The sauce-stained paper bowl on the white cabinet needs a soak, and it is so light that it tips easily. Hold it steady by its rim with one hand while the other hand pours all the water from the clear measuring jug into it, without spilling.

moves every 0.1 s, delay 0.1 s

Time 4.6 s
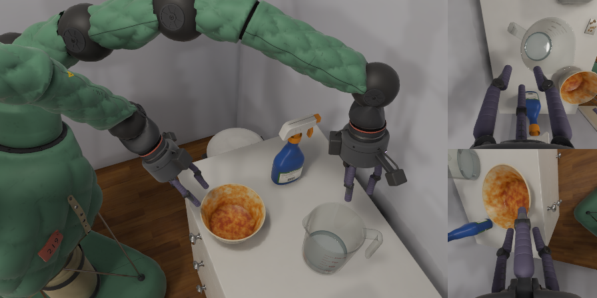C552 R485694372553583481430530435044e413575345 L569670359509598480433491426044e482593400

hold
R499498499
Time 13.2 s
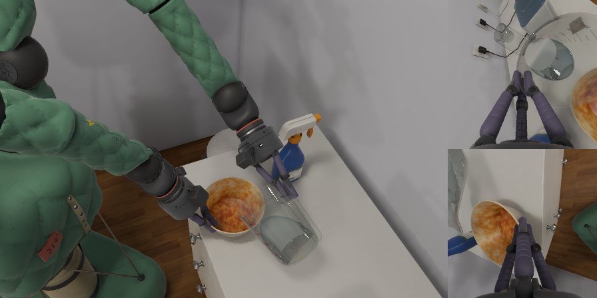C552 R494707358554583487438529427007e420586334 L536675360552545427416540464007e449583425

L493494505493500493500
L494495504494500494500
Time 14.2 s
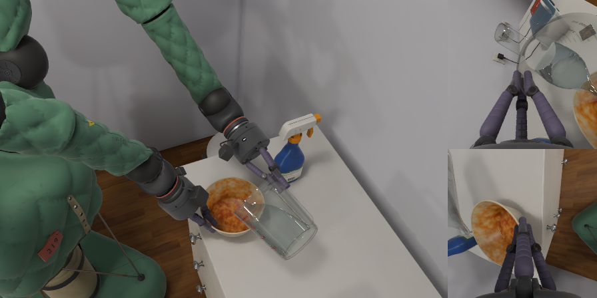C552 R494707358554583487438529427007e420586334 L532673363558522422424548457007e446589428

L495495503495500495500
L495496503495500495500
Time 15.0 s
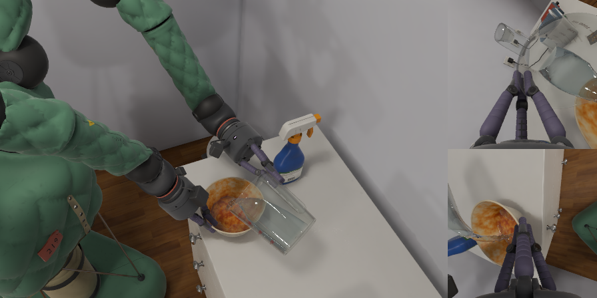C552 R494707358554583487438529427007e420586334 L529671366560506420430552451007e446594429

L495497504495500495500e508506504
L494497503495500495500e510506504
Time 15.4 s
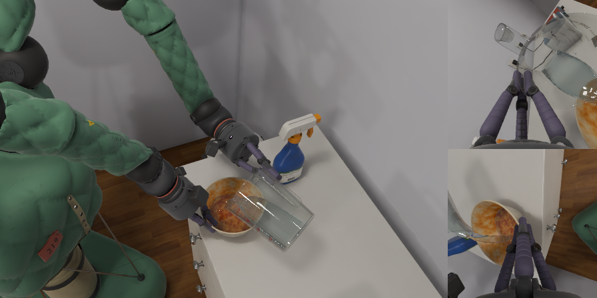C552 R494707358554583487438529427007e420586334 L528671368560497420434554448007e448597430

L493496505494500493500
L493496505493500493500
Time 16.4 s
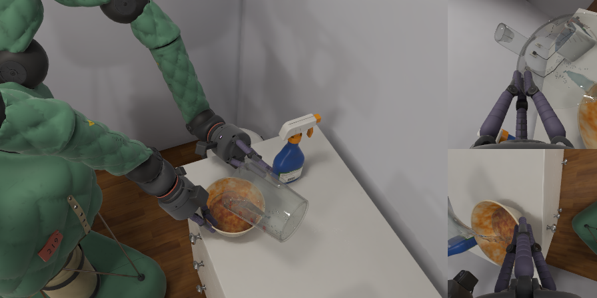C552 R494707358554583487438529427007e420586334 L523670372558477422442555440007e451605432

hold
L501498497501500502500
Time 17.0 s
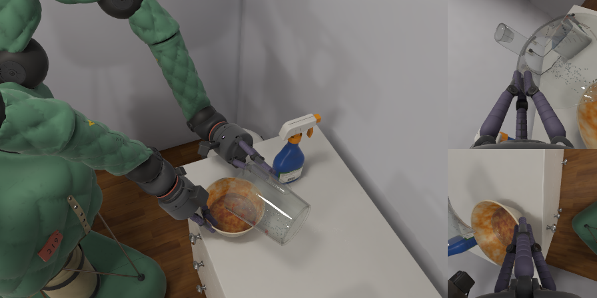C552 R494707358554583487438529427007e420586334 L525670370560486421438555443007e450602432

L514499486514500515500
L513500486514500516500
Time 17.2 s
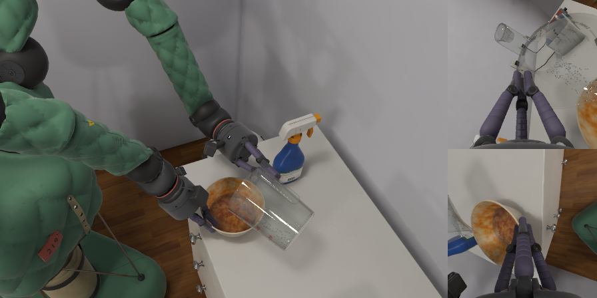C552 R494707358554583487438529427007e420586334 L529671367560502420432553450007e449595430

R499501500499500500537 L513500487514500516500
L512500488514500517500
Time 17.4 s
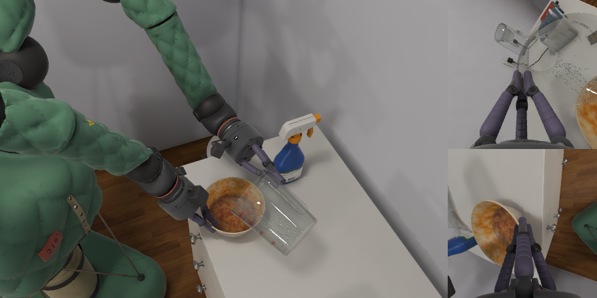C552 R494707358554583487438529427007e420586334 L531671365560512421428551453007e448592430

R499501499 L513500488514500516500
L513500487514499516500
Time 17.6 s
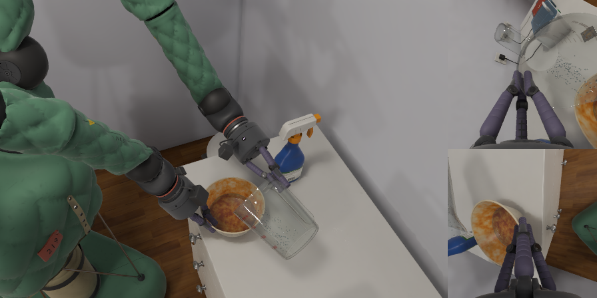C552 R494707358554583486438528427007e420586334 L533672362558525422423547458007e448588428

L514500487514499516500
R499498499 L513499487514499516500
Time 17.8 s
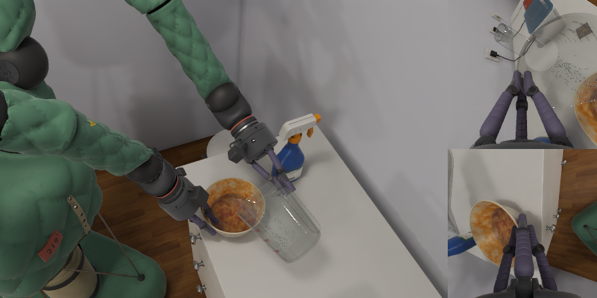C552 R494708358554583486438528427028e420586334 L536672360555538425418543462007e449584427

R498496500 L514498487514498516500
R496494501 L515499487514497516500
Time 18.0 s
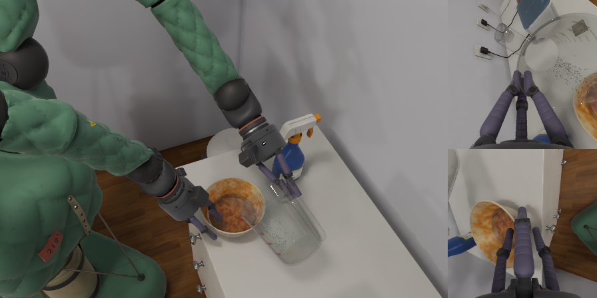C552 R494708358554583486438528427045e420586334 L538672358551550430414538465007e451580425

R494490501 L515498487513496515500
R490485502 L514498489511496513500
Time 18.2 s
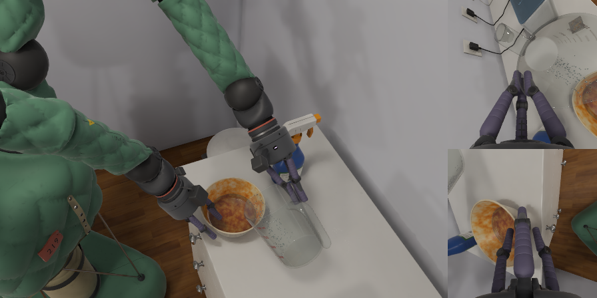C552 R493707358554583486438528427045e420586334 L541673355546561436411532467007e455576423

R488480503 L512497491508496511500
R486478503 L511497493507496510500
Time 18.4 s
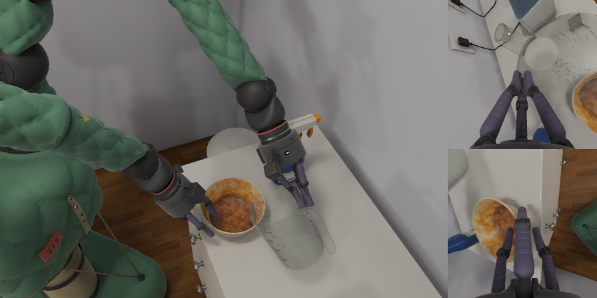C552 R492704358554583486438528427045e418584334 L544673353542569442410527467007e460572420

R486477502 L510497494506496509500
R483475502 L511497493506495508500
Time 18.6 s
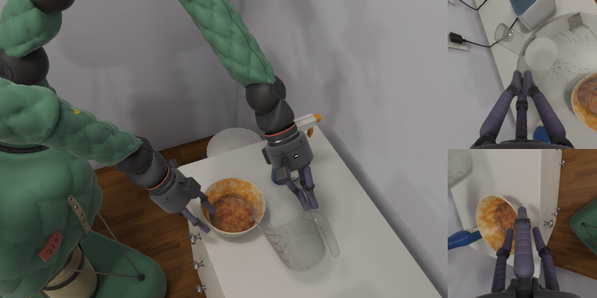C552 R489700359554583486438528427045e416580334 L546673352539574446409522466007e464569418

R481473501 L511497493506495508500
R480471501e483474496 L511497494507495509500
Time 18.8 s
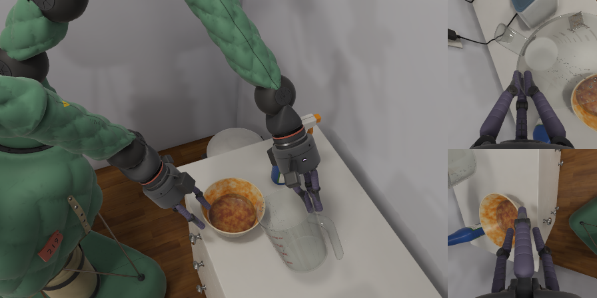C552 R486696359554583486438528427045e413577334 L548673351536578449409519464007e467569416

R478468499e481471494 L515499495508494511500
R475464498 L519500494509492514500
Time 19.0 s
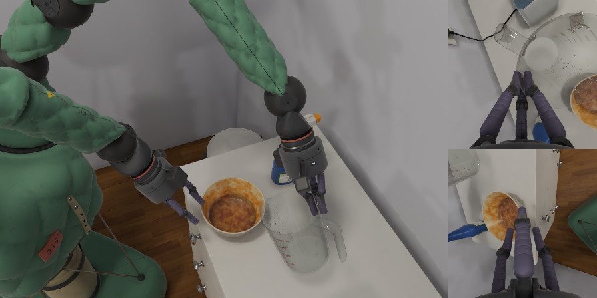C552 R483691360554583486438529427045e409572333 L550673350532583454409515463007e469570414

R477468498 L522501495510490516500
R482476498 L524501497510489516500
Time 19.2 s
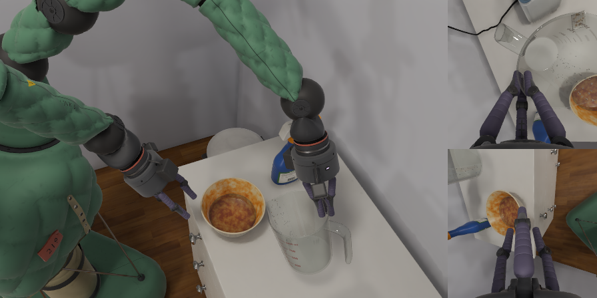C552 R478684359554583487438529427045e405567332 L554674348526588460409509459007e472572410

R490487498 L526501500509489516500
L527503504508488516500
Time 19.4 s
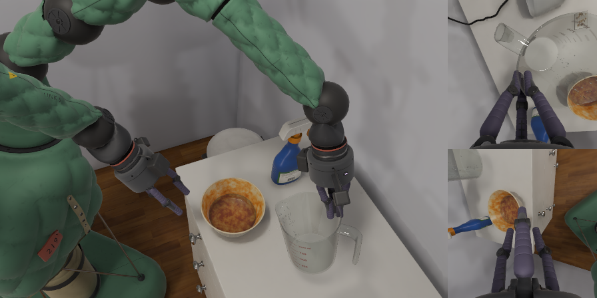C552 R475680359554583486438529427045e401563331 L559674348519593468412502453007e475578405

L527507509506486514500
R499498500 L526513514504483510500
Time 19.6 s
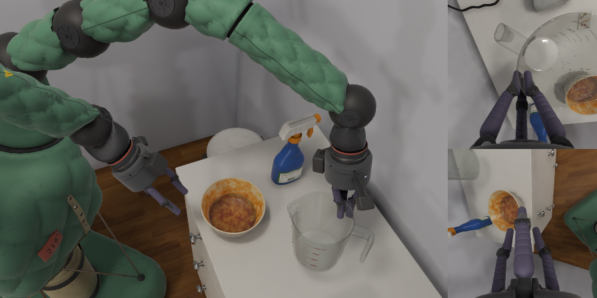C552 R475680359554583486438528427045e400562330 L564675349511596474416496447007e480586400

L519522515502481506500
L510529513501482502500
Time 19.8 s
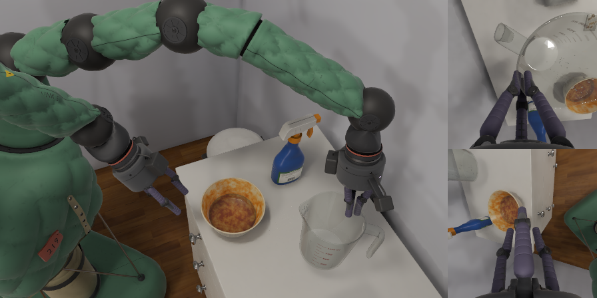C552 R475680359554583486438528427045e400562330 L569678352508597477422492437007e483596396

L503529508501487500500
L500525504500493500500
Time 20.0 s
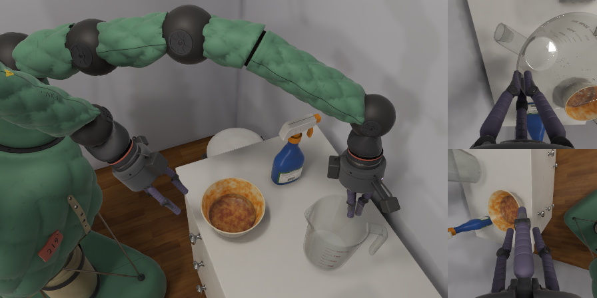C552 R475680359554583486438528427045e400562330 L571684354509597479430491429007e485602396

L499516501500497500500
L498510500
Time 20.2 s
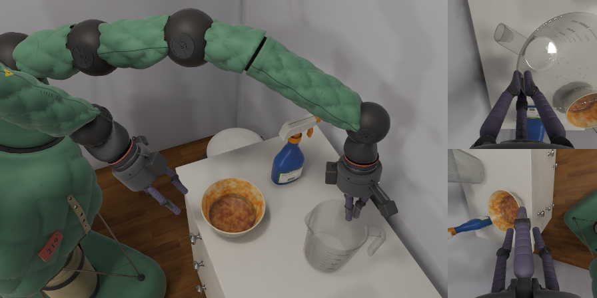C552 R475680359554583486438528427045e400562330 L571690355510597480433491426007e486605396

L498503500
hold
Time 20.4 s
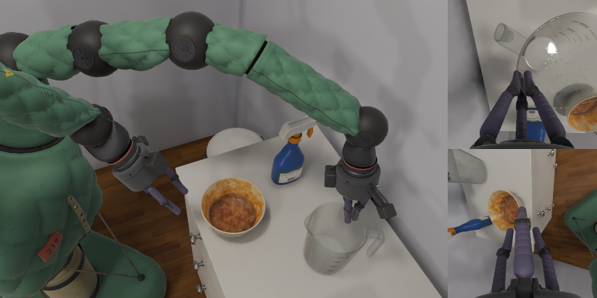C552 R475680359554583486438528427045e400562330 L571691355510597480433492426007e486605396

hold
hold
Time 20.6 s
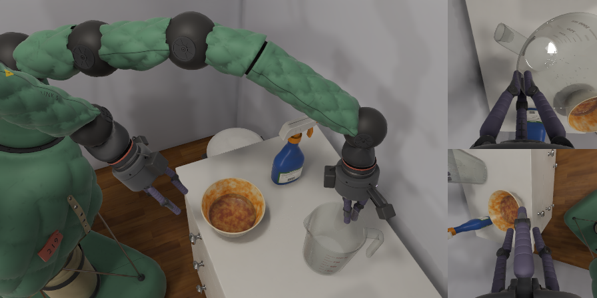C552 R475680359554583486438528427045e400562330 L571691355510597480433492426007e486605396

hold
L498498499500500500533
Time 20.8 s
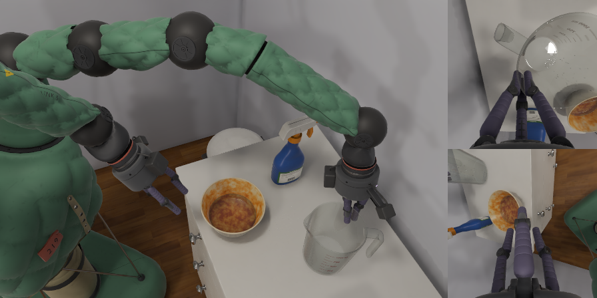C552 R475680359554583486438528427045e400562330 L571691355510597480433492426007e486605396

hold
hold
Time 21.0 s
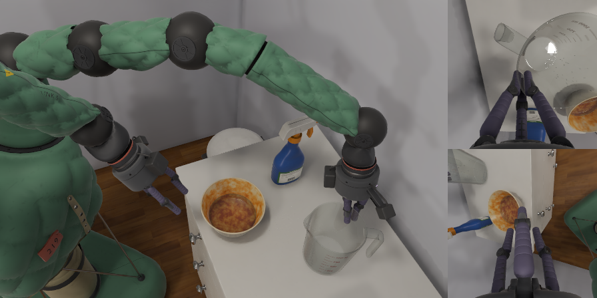C552 R475680359554583486438528427045e400562330 L571691355510597480433492426007e486605396

hold
hold
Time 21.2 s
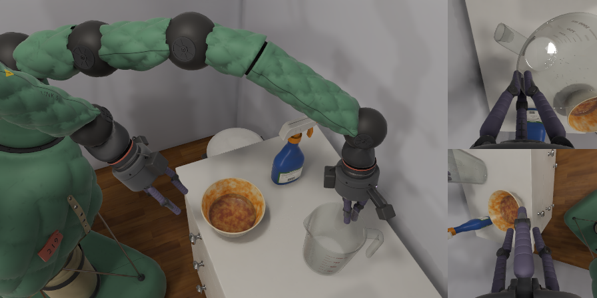C552 R475680359554583486438528427045e400562330 L571691355510597480433492426007e486605396

hold
hold
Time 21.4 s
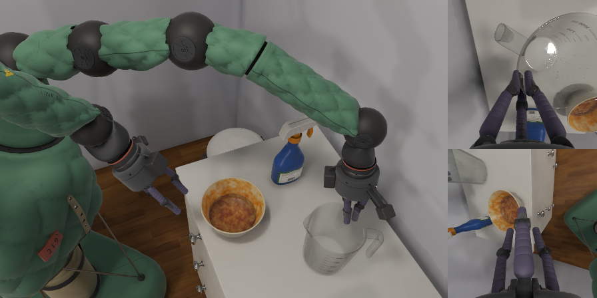C552 R475680359554583486438528427045e400562330 L571691354510597480433492426015e486605396

hold
hold
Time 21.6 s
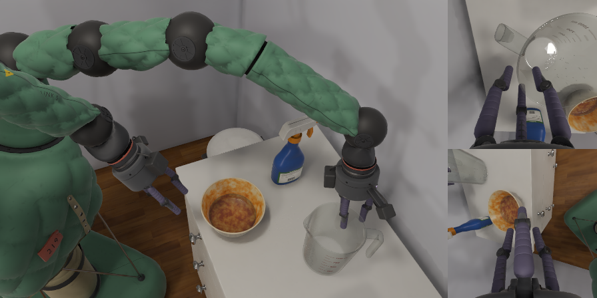C552 R475680359554583486438528427045e400562330 L571691354510597480433492426040e486605396

hold
L498497500
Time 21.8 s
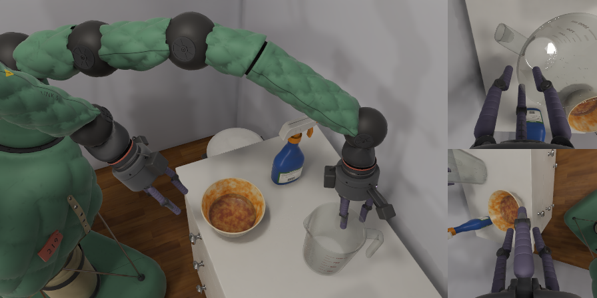C552 R475680359554583486438528427045e400562330 L571691355510597480433492426040e486605396

L498492501
L497485503
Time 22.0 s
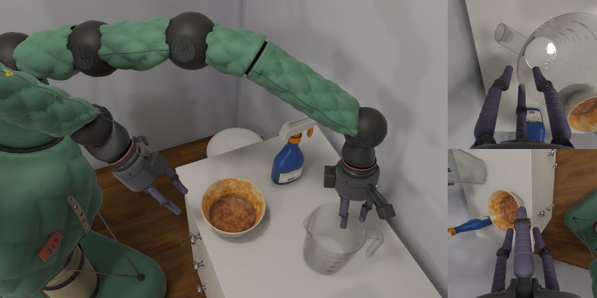C552 R475680359554583486438528427045e400562330 L571691355510597480433491426040e486605396

L496474505
L495463507
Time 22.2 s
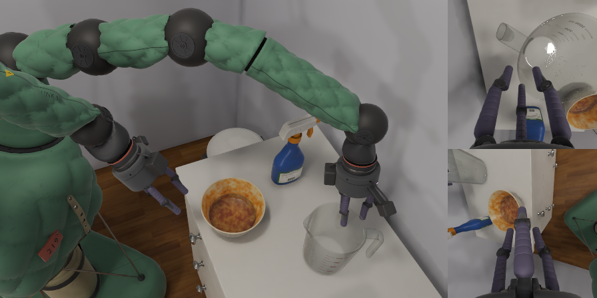C552 R475680359554583486438528427045e400562330 L571688355510597480433491426040e486604397

L494454508
L492450509
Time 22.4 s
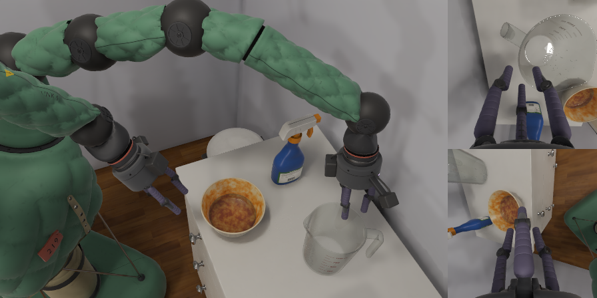C552 R475680359554583486438528427045e400562330 L570682357510597480433492426040e485599398

L487449510
L483451510
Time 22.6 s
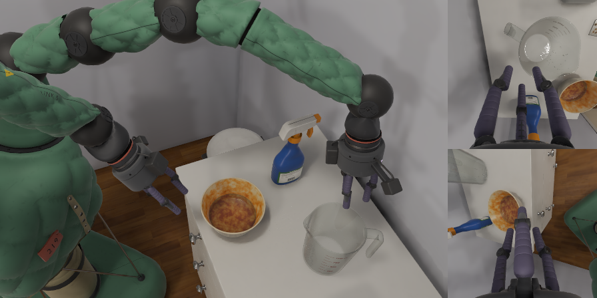C552 R475680359554583486438528427045e400562330 L569673358510597480433492426040e483593400

L480454509
L481461508
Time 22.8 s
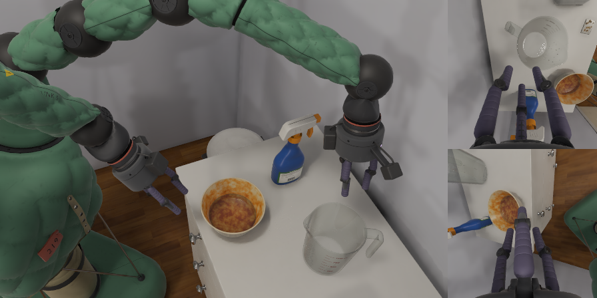C552 R475680359554583486438528427045e400562330 L566664360511597480433492426040e480586402

L485471505
L490482503
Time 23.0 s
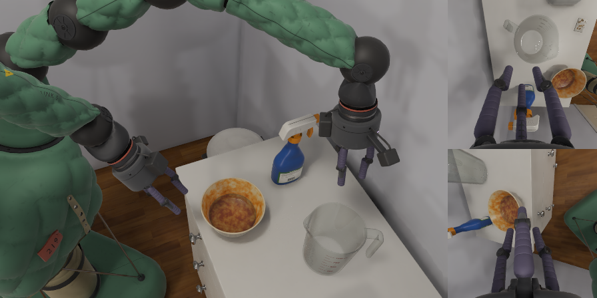C552 R475680359554583486438528427045e400562330 L563657362511597480433492426040e477580405

L495491501
hold
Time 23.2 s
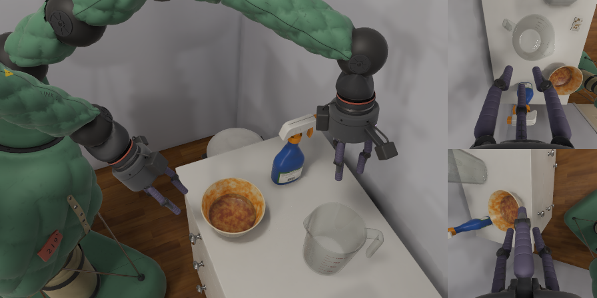C552 R475680359554583486438528427045e400562330 L561655362510597480433492426040e475577406

L498497500
hold
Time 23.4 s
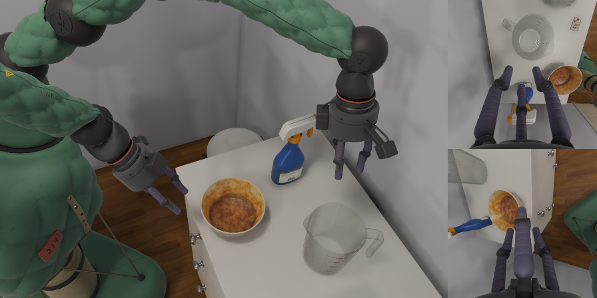C552 R475680359554583486438528427045e400562330 L561654362510597480433492426040e475577406

hold
hold
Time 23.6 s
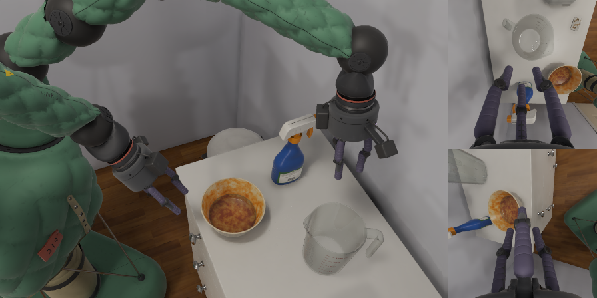C552 R475680359554583486438528427045e400562330 L561654362510597480433492426040e475576406

hold
hold
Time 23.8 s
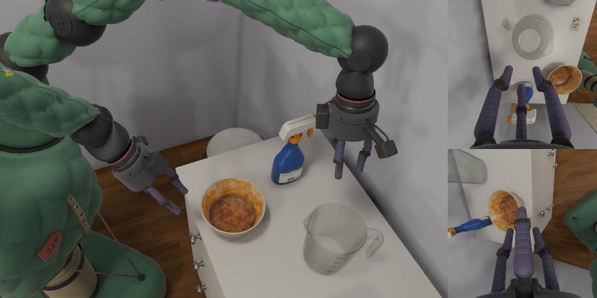C552 R475680359554583486438528427045e400562330 L561654362510597480433491426040e475576406

hold
hold
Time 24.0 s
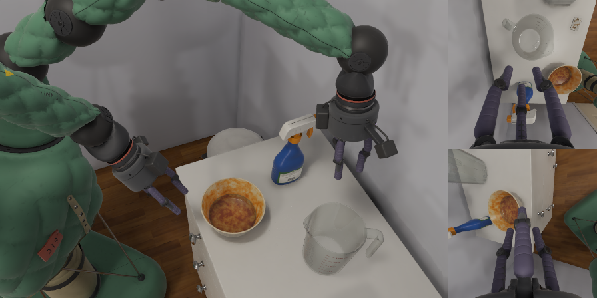C552 R475680359554583486438528427045e400562330 L561654362510597480433491426040e475576406

hold
hold
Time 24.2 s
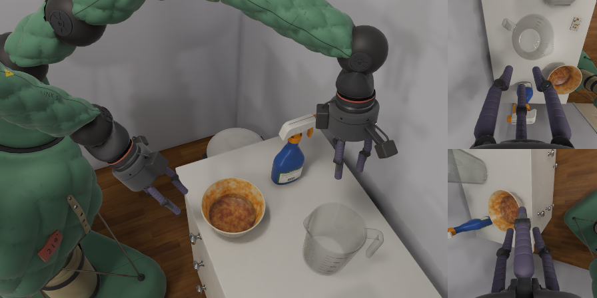C552 R475680359554583486438528427045e400562330 L561654362510597480433491426040e475576406

hold
hold
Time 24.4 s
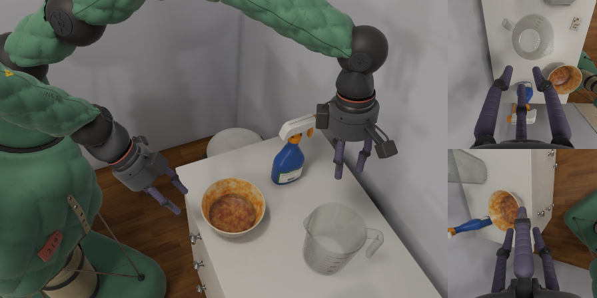C552 R475680359554583486438528427045e400562330 L561654362510597480433491426040e475576406

hold
hold
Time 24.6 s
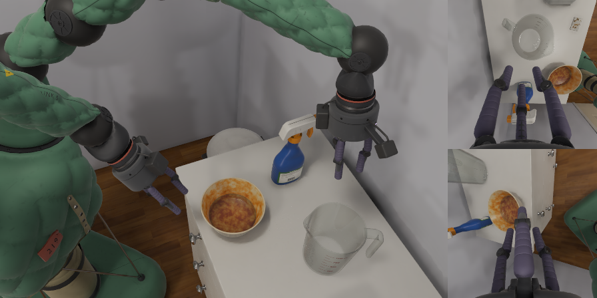C552 R475680359554583486438528427045e400562330 L561654362510597480433491426040e475576406

hold
hold
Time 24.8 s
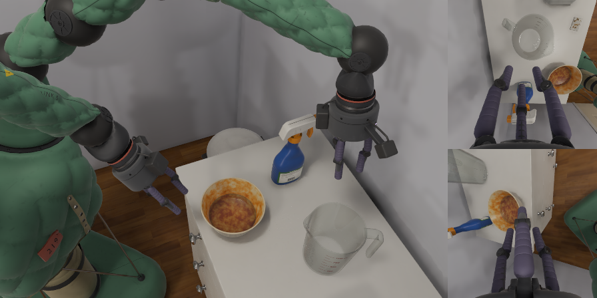C552 R475680359554583486438528427045e400562330 L561654362510597480433491426040e475576406

done
